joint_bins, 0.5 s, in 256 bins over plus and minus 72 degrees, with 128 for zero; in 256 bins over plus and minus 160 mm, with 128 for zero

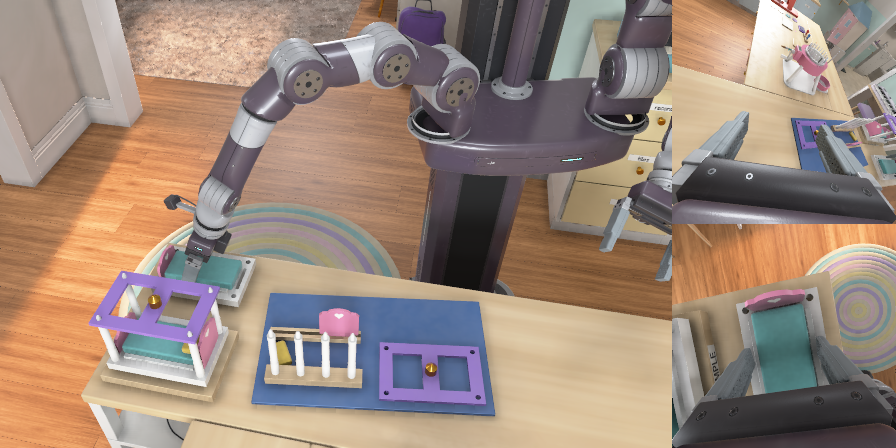R joints 71 60 15 74 -42 17 -105, 195 -702 54, -10 -34 -93, -96 30 0, 86. L joints -2 -6 52 117 -45 -45 -144, 450 69 268, 67 -52 -53, -41 -85 32, 94. Torso joints 731. Base. Camera 1100 -484 1007, -72 6 -69, 8 100 0

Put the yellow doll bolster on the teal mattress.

127 119 129 138 125 122 120 233 128 128 128 128 128 128 128 255 128 128 128 128
